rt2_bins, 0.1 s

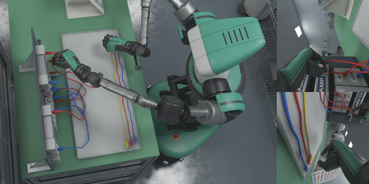R 493 -269 55, 13 -84 -53, 99 12 4, 9, tips 15 30 124, 16 64 125, 6 44 75, -10 40 66, -21 39 60. L 763 -126 182, 84 -22 -50, 4 93 -35, 0, tips 15 -37 125, 17 -57 126, 7 -45 63, -10 -43 57, -22 -42 51. Base. Camera 720 570 1592, -19 -33 -93, -97 20 13

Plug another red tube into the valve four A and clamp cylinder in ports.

0 128 128 128 128 128 128 232 128 128 128 128 128 128 128 128 128 128 128 128 128 128 128 128 128 128 128 128 128 254 128 128 128 128 128 128 128 128 127 128 128 128 128 128 128 128 128 128
